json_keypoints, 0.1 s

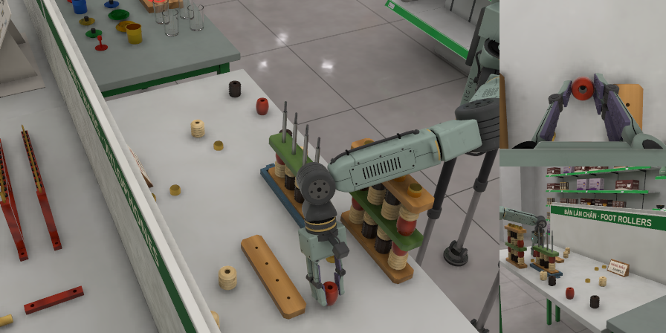R 892 112 36, 7 36 -93, 98 -21 0, 37. Base. Camera 1487 627 1021, -46 -61 -64, -80 60 0
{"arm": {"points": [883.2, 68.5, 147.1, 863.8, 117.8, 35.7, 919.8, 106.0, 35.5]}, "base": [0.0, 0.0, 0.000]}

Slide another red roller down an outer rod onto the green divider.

{"arm": {"points": [879.8, 65.1, 169.3, 879.3, 110.6, 57.8, 898.9, 106.1, 57.7]}, "base": [0.1, 0.0, 0.000]}
